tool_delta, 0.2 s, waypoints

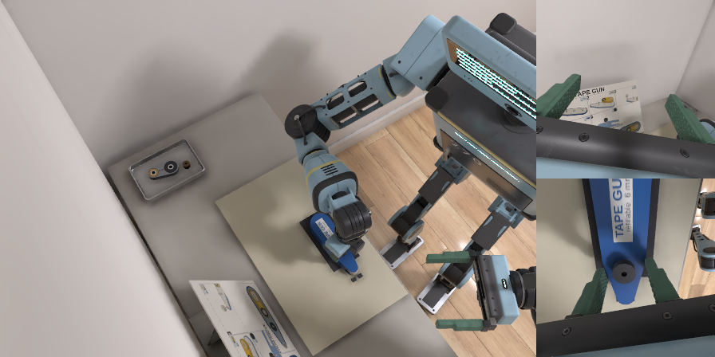R 175 1391 510, 1 100 1, 73 -1 69, 50. L 283 964 277, -100 7 1, 2 11 99, 110. Base. Camera 1444, -1 89 46, 100 2 0

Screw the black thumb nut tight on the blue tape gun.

R504514436510499477500 L501500500500500500500 B499500500
